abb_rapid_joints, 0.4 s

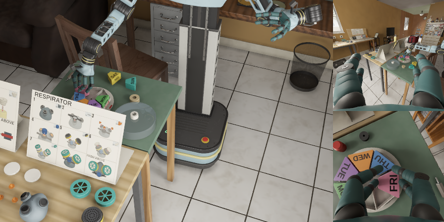R joints -1 25 6 90 13 -67 117, 481 -448 73, 38 -23 -89, -51 -86 1, 16, tips 19 -18 129, 19 14 127, -19 31 131, -19 -30 131. L joints -25 18 67 125 127 -97 33, 290 350 441, 58 -81 -7, -81 -58 -2, 112, tips 19 66 131, 19 -66 131, -19 -66 131, -19 66 131. Torso joints 808. Base. Camera 1819 370 1451, -67 -20 -71, -28 96 0
T_ROB_R: MoveAbsJ [-1.0,25.0,6.2,89.7,12.8,-67.3,116.9], vmax, fine, tool0;
T_ROB_R: g_MoveTo 15.7;
T_ROB_R: Set_thumb [18.6,-18.0,128.5];
T_ROB_R: Set_index [18.6,13.9,127.5];
T_ROB_R: Set_middle [-18.6,30.7,131.1];
T_ROB_R: Set_ring [-18.6,-30.1,131.1];
T_ROB_L: MoveAbsJ [-25.1,17.6,66.7,125.5,126.9,-96.5,33.2], vmax, fine, tool0;
T_ROB_L: g_MoveTo 111.7;
T_ROB_L: Set_thumb [18.6,66.1,131.0];
T_ROB_L: Set_index [18.6,-66.2,131.0];
T_ROB_L: Set_middle [-18.6,-66.2,131.0];
T_ROB_L: Set_ring [-18.6,66.2,131.0];
Set_torso [808.1];
Set_base [0.0,0.0,0.0];

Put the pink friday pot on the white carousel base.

T_ROB_R: MoveAbsJ [-0.9,24.9,5.1,87.0,12.5,-64.5,117.4], vmax, fine, tool0;
T_ROB_R: g_MoveTo 16.0;
T_ROB_R: Set_index [18.6,14.3,127.6];
T_ROB_R: Set_middle [-18.6,13.3,127.1];
T_ROB_R: Set_ring [-18.6,-12.8,127.1];
T_ROB_L: MoveAbsJ [-25.1,17.7,66.6,125.5,126.9,-96.5,33.3], vmax, fine, tool0;
Set_base [0.0,-0.1,0.0];
